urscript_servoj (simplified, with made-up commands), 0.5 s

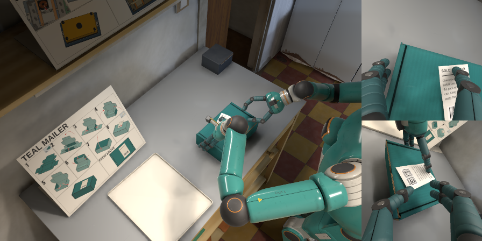R joints 48 26 -36 128 26 -74 77, 465 47 957, 59 61 -52, 79 -32 53, 32, tips 0 -25 146, 12 24 147, -12 24 147. L joints 65 66 -49 117 -124 71 -16, 539 193 911, 51 -16 -84, 9 -97 24, 126, tips 0 73 146, 12 -73 147, -12 -73 147. Torso joints 456. Base. Camera 137 852 2008, 40 -46 -80, -76 -64 -1
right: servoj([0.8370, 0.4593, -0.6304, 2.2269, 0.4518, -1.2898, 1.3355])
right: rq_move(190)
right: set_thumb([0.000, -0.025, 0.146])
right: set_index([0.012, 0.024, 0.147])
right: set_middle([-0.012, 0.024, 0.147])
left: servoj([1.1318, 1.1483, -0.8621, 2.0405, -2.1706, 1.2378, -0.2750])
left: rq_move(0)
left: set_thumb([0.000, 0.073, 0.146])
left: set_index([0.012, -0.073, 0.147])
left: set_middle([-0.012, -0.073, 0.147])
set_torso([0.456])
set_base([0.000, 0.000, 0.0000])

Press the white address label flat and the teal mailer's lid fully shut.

right: servoj([0.9133, 0.4769, -0.5282, 2.0777, 0.7509, -1.3421, 1.3101])
right: rq_move(161)
right: set_thumb([0.000, -0.032, 0.146])
right: set_index([0.012, 0.032, 0.147])
right: set_middle([-0.012, 0.032, 0.147])
left: servoj([1.1469, 1.1345, -0.8837, 2.0271, -2.1832, 1.2778, -0.2762])
left: rq_move(26)
left: set_thumb([0.000, 0.057, 0.150])
left: set_index([0.012, -0.073, 0.146])
set_base([0.000, 0.000, -0.0001])
